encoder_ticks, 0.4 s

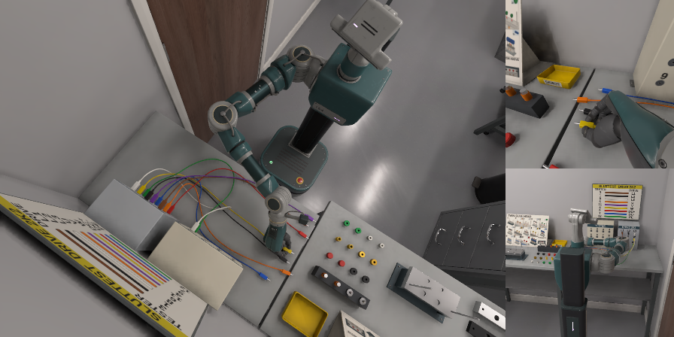R joints 87 20 -98 93 -132 44 -75, 605 157 20, 0 60 -80, 100 0 -1, 0, tips 14 36 124, 16 57 125, 7 43 71, -9 40 63, -21 39 56. Torso joints 599. Base. Camera 704 -1 1003, -28 -11 -95, -55 84 6
3042,2281,930,3105,547,2544,1199,0,14,36,124,16,57,125,7,43,71,-9,40,63,-21,39,56,599,0,0,2048

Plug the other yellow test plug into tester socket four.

3097,2322,971,3175,544,2702,1324,0,17,46,120,18,45,121,7,43,66,-10,40,59,-21,39,54,599,0,0,2048
